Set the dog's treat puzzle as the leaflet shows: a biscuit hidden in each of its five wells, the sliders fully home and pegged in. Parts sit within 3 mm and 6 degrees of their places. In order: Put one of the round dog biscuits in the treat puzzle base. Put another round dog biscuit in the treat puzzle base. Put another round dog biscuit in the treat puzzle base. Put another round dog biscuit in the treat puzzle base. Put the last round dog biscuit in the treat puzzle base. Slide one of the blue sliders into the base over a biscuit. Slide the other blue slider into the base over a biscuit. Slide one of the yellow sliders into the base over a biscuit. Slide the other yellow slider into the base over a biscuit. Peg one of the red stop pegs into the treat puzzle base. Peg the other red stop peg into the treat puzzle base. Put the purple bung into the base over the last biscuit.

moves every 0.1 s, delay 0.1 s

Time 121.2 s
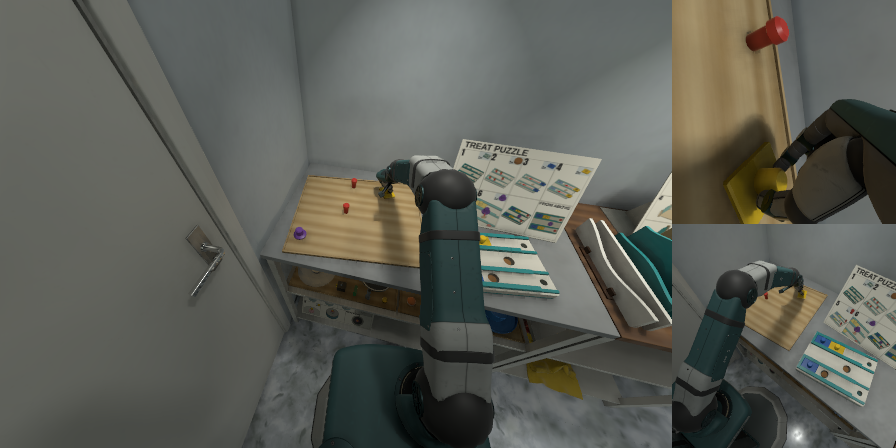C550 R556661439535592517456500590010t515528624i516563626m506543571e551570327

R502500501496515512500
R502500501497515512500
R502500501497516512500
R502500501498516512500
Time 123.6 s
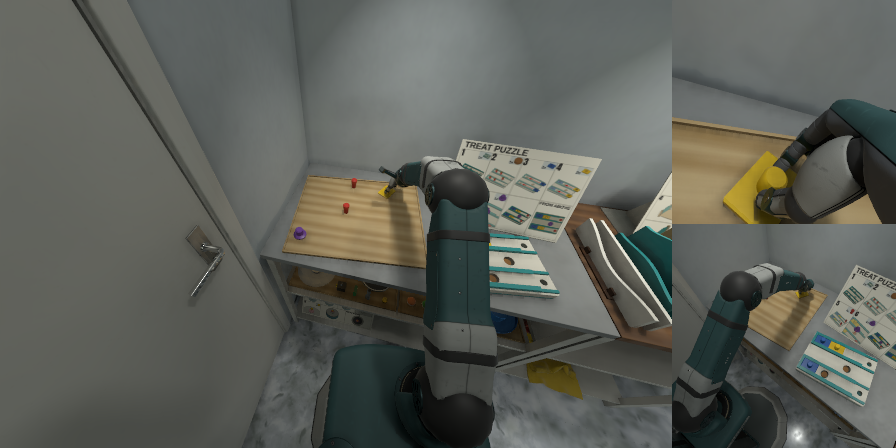C550 R557659438468593519552500585010t516529625i516563626m507543570e555568325

R526469473499503499500
R535478465500506500500
R538485461500507500500
R540491459500509501500
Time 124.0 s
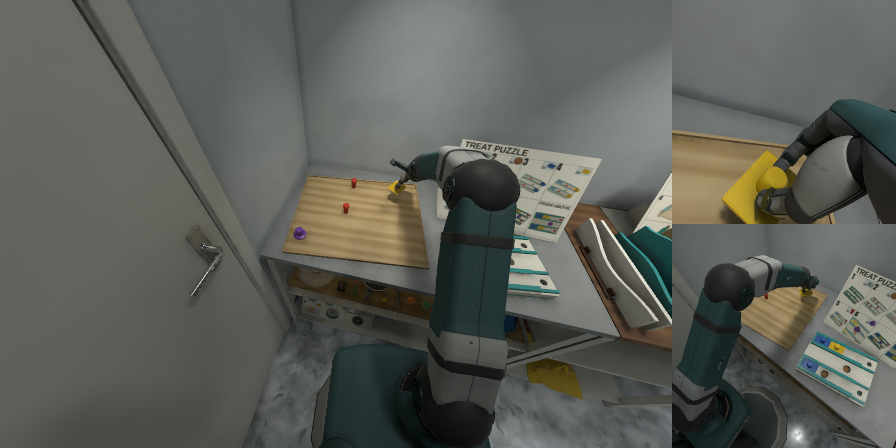C550 R569647427471593521557499582010t516529625i516563626m507543570e559554313

R541494459500510501500
R542498459500510501500
R542500458500510501500
R542500458500511501500
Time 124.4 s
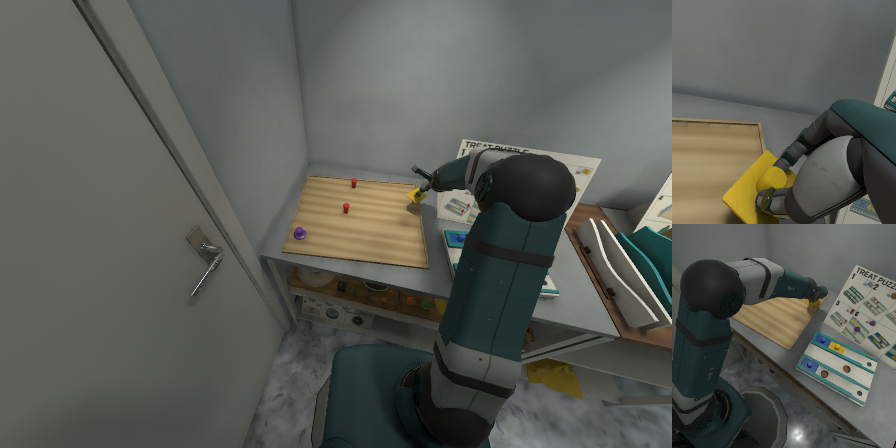C550 R584644413472593525566500575010t516529625i516563626m507543570e563548305

R542499458501512501500
R542500458501512501500
R542500458501512501500
R542500458501512501500
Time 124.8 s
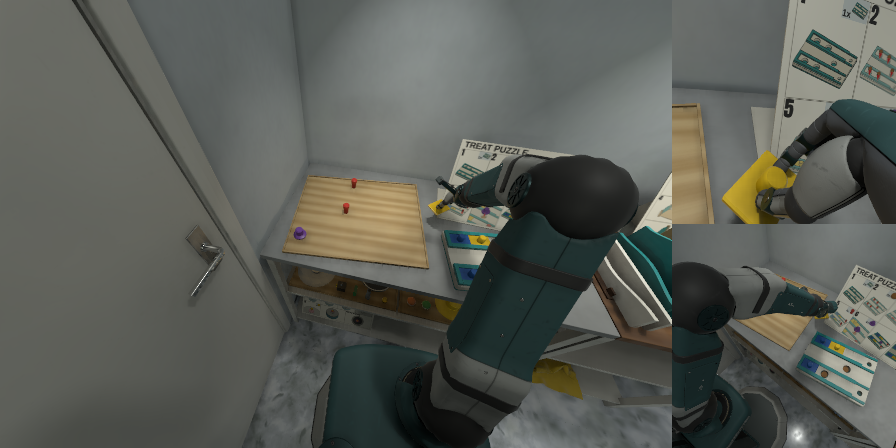C550 R602644394476592532579500562010t516529625i516563626m507543570e567542293

R542500457501512501500
R542500457500512500500
R542500457499511500500
R542501458498510499500
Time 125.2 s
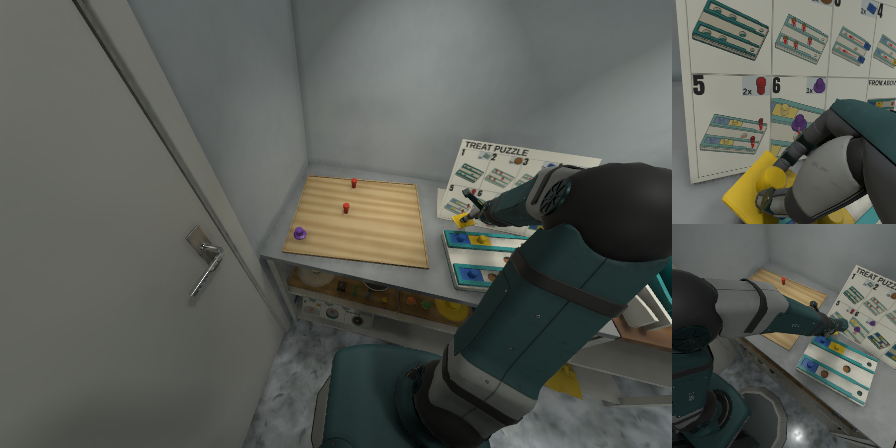C550 R617644379480591536587500549010t516529625i516563626m507543570e569539287

R542501458497509499500
R543501458497509499500
R543501458497510499500
R543501457498510499500
